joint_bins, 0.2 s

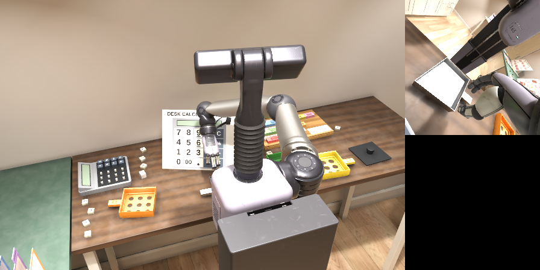R joints 99 21 65 74 -44 -92 -126, 447 -40 104, 0 0 -100, -99 17 0, 37, tips 13 14 104, 20 64 105, 6 64 105, -8 34 55. Torso joints 825. Base. Camera -548 262 995, 78 -21 -59, -29 -96 -5

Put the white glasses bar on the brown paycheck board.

126 125 128 122 128 126 127 118 128 128 128 128 128 128 128 128 128 128 128 128 128 139 132 134
